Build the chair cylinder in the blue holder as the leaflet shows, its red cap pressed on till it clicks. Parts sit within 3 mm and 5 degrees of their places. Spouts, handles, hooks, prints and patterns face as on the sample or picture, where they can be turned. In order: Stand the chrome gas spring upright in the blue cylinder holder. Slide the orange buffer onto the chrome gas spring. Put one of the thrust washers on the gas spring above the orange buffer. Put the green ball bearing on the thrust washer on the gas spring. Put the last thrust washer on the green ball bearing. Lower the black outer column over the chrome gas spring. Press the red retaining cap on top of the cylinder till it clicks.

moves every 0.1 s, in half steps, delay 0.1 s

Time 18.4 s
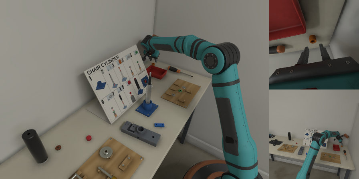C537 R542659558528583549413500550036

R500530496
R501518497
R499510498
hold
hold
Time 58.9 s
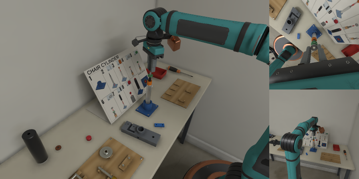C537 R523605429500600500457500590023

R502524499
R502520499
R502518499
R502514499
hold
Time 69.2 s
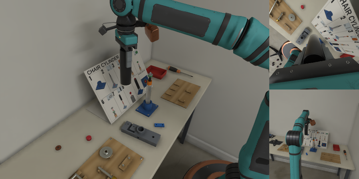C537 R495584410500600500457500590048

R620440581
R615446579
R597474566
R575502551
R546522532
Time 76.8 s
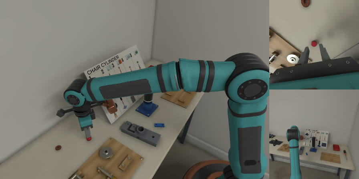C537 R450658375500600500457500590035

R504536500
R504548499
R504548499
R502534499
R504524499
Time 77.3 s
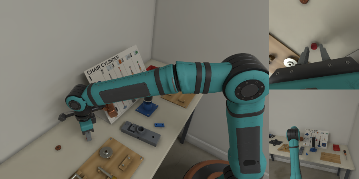C537 R450665375500600500457500590035

R502514499
hold
R502502499
hold
R503498501500500500465
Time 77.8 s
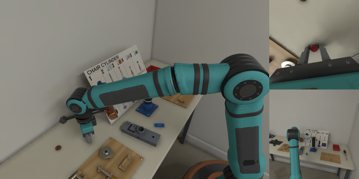C537 R450668374500600500457500590035

hold
hold
hold
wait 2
R504470500
R510442505
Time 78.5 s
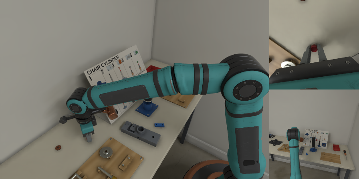C537 R450668375500600500457500590023

R528410517
R549394535
R571394553
R586400564
R595406571
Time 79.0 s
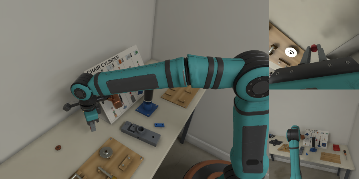C537 R457652380500600500457500590023

R601410576
R603412577
R603414575
R601412576
R601412576
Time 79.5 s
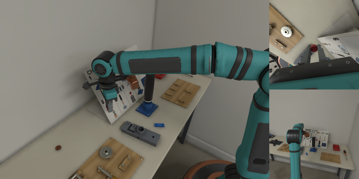C537 R476635394500600500457500590023

R601412577
R603412577
R603412577
R603412575
R603412575
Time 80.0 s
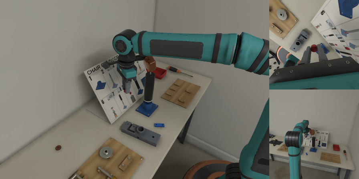C537 R495619409500600500457500590023

R601414576
R601412576
R598416574
R588424565
R573438554
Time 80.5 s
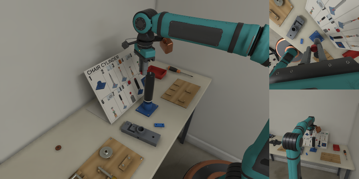C537 R514602423500600500457500590023

R550462537
R532484522
R517498511
R508504504
hold
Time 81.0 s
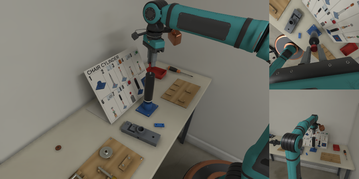C537 R522597429500600500457500590023

hold
hold
hold
R501516497
R501534497
R501546497
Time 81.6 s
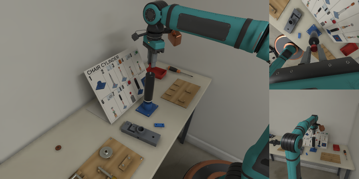C537 R522598429500600500457500590023

R502546499
R502536499
R502528499
R502522499
R502518499
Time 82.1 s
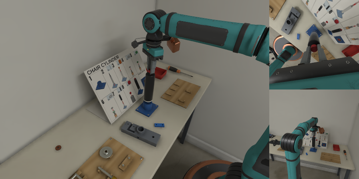C537 R522606429500600500457500590023

R502520499
R502520499
R501522497
R502524499
R500526500
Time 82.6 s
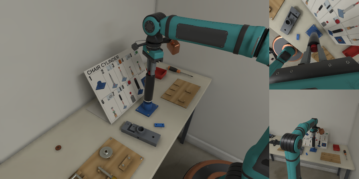C537 R522609429500600500457500590023

hold
hold
hold
hold
hold
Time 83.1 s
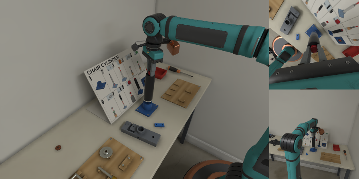C537 R522609429500600500457500590023

R502510499
R504502499
R504498499
R504494499
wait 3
R501494497500500500512
hold
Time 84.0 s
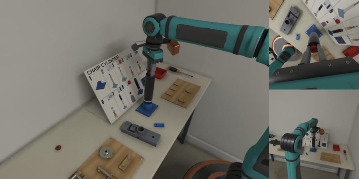C537 R522609429500600500457500590023

hold
R502498499
R502494499
R502474499
R502452499500500500540
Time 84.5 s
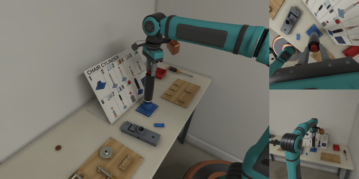C537 R522609429500600500457500590035

R502426499500500500540
R504412499500500500540
R504414499500500500540
R502428499500500500540
R502448499500500500540
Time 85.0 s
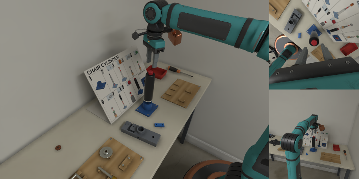C537 R522595429500600500457500590056

R502466499500500500540
R502478499500500500527
hold
R502492499
hold
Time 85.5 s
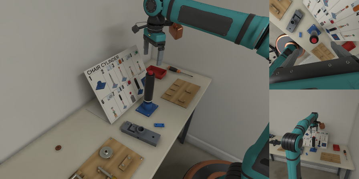C537 R522590429500600500457500590110

hold
hold
hold
hold
hold
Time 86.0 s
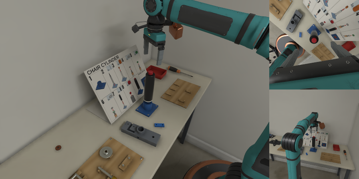C537 R522589429500600500457500590110

hold
hold
hold
hold
hold
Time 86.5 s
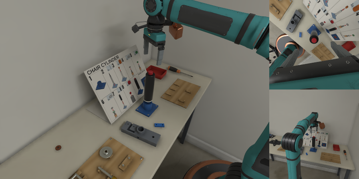C537 R522589429500600500457500590110

done
